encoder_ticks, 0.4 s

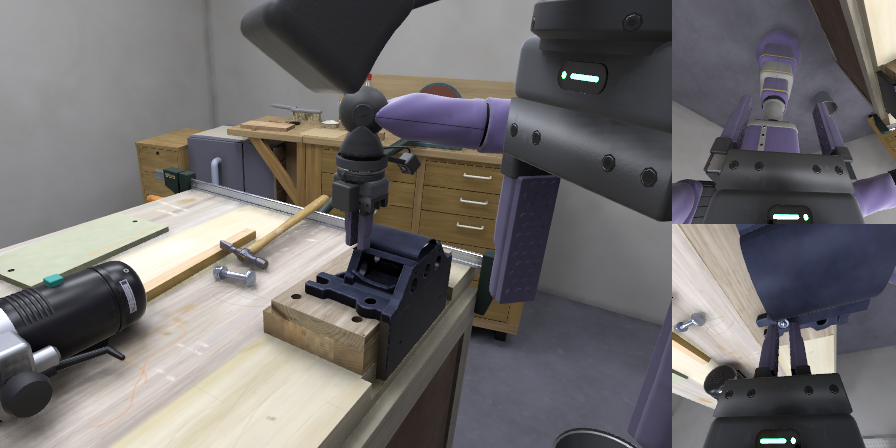R joints 14 77 -4 71 75 -94 127, 273 -489 1041, 0 0 -100, -58 82 0, 11. L joints 103 12 -71 88 -80 112 -100, 327 -14 1221, 0 0 -100, 0 -100 0, 68. Torso joints 480. Camera 442 103 1313, -21 -90 -38, -98 21 3
2212,2922,2006,2857,2898,978,3494,11,3218,2180,1245,3051,1142,3317,914,68,480

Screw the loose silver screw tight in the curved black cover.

2164,2950,2012,2878,2935,1005,3160,8,3218,2180,1245,3050,1142,3317,913,68,480
